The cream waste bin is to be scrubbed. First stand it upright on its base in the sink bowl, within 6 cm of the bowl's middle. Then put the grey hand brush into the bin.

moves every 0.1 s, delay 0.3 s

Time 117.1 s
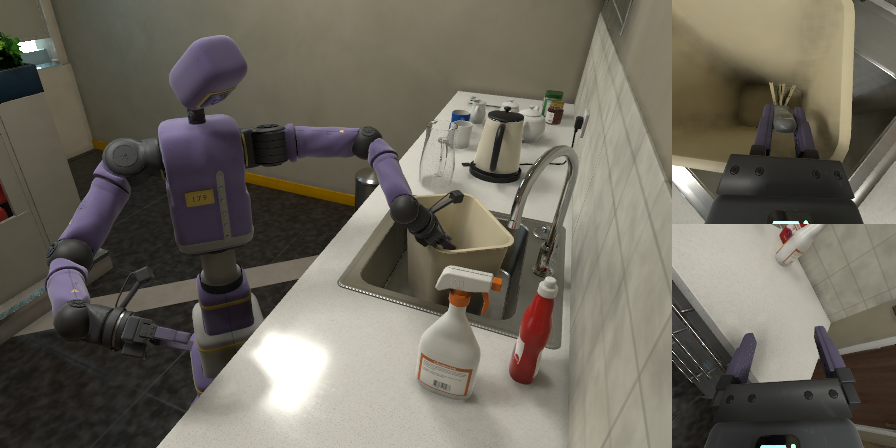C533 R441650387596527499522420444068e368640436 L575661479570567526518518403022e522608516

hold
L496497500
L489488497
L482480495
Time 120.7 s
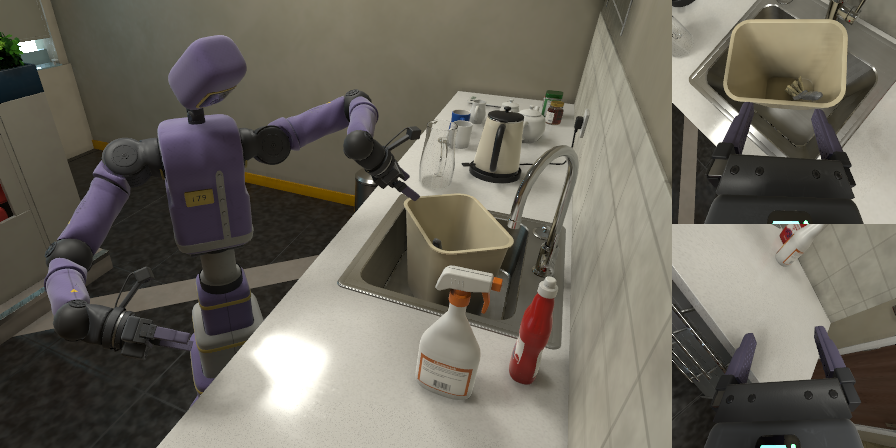C533 R441650387596527499522420444068e368640436 L549626487570566526517519403068e516591532

L498498503
hold
hold
hold
hold
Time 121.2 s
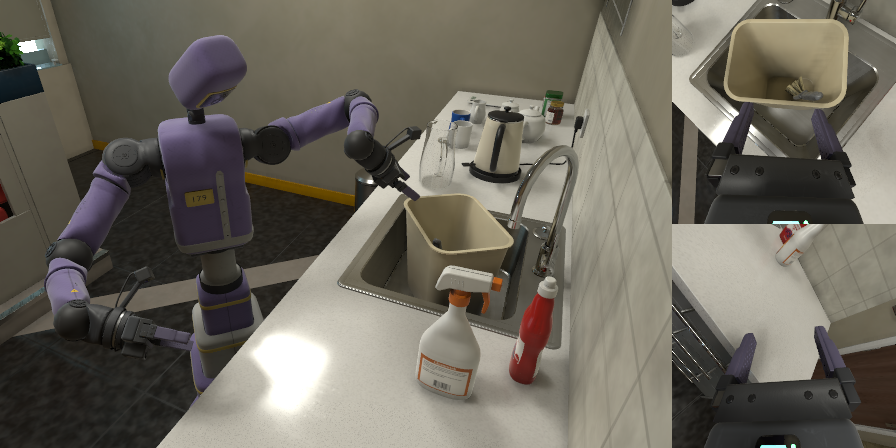C533 R441650387596527499522420444068e367640436 L549626488570567526518519403068e516590532

hold
hold
hold
hold
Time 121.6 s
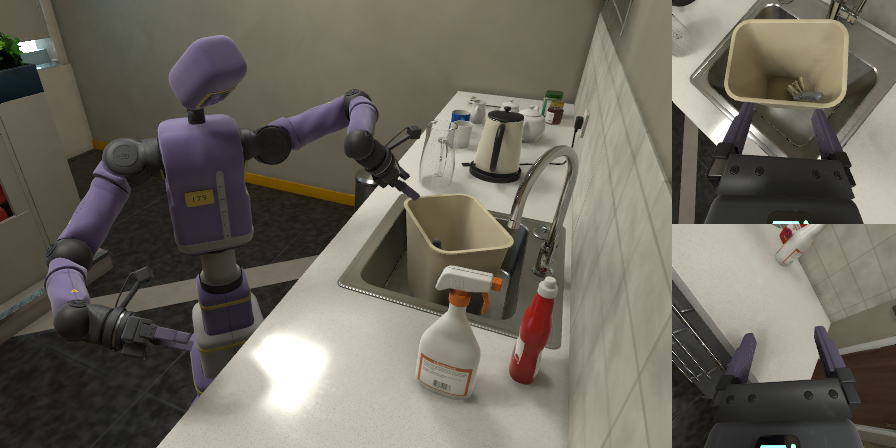C533 R441650387596527499522420444068e367640436 L549626488570567526518519403068e516590532

hold
hold
hold
hold
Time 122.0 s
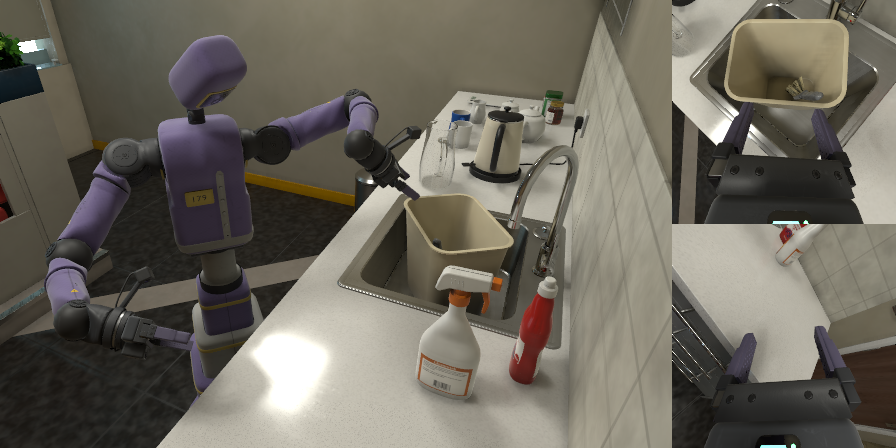C533 R441650387596527499522420444068e367640436 L549626488570567526518519403068e516590532

done
